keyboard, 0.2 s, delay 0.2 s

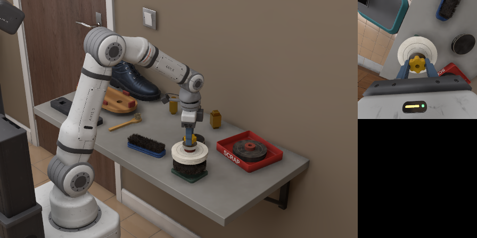R 47 1022 1716, 0 100 0, 13 0 99, 40. Base. Camera 1169, 0 48 88, 100 -1 0

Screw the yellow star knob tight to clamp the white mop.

> a1 e14 x7
